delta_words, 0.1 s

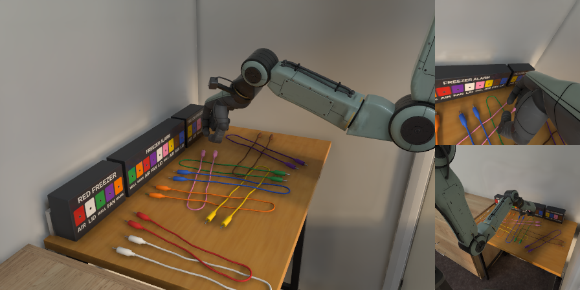R -23 403 921, -26 96 -9, -34 0 94, 8, tips 22 36 128, 24 74 130, 8 53 90, -13 48 79. Camera 494, 0 41 91, 100 0 0

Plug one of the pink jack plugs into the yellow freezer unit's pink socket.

R right 3 down 11 away 15 tipnear 1 cw 11 tipright 1 open 1t500501501i500502500m500500500r500500500
